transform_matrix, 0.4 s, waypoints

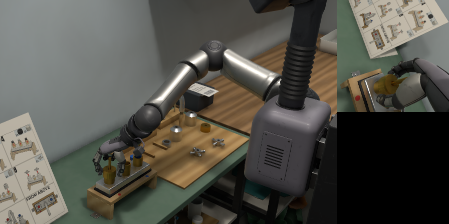R 480 117 123, -1 -1 -100, 95 33 -1, 41, tips 12 12 104, 20 66 105, 5 65 105, -8 33 55. Base. Camera -210 1127 928, 41 -79 -45, -87 -49 7
matrix: -0.325 0.946 -0.006 0.480 0.946 0.325 -0.006 0.117 -0.004 -0.007 -1.000 0.123; gripper: 0.041; thumb: 0.012 0.012 0.104; index: 0.020 0.066 0.105; middle: 0.005 0.065 0.105; ring: -0.008 0.033 0.055
base: 0.000 0.000 0.000

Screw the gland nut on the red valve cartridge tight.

matrix: -0.626 0.780 0.002 0.481 0.780 0.626 -0.001 0.118 -0.002 0.001 -1.000 0.123; gripper: 0.031; thumb: 0.012 0.018 0.104; index: 0.020 0.059 0.105
